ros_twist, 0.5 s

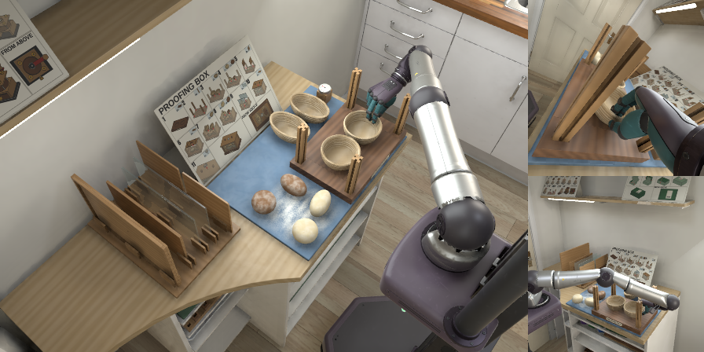R 488 -356 77, 5 36 -93, 19 91 36, 1, tips 15 38 124, 24 54 126, 7 55 125, -10 42 56, -22 41 51. Base. Camera 37 675 1283, 39 -42 -82, -74 -67 -1

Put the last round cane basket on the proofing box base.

twist: {linear: {x: 0.000, y: 0.000, z: 0.000}, angular: {x: 0.00, y: 0.00, z: 0.00}}
gripper: {position: 0.000}
thumb: {thumb_x: 0.000, thumb_y: 0.000, thumb_z: 0.000}
index: {index_x: 0.000, index_y: 0.000, index_z: 0.000}
middle: {middle_x: 0.000, middle_y: 0.000, middle_z: 0.000}
ring: {ring_x: 0.000, ring_y: 0.000, ring_z: 0.000}
little: {little_x: 0.000, little_y: 0.000, little_z: 0.000}
cmd_vel: {linear: {x: 0.000, y: 0.000}, angular: {z: 0.000}}
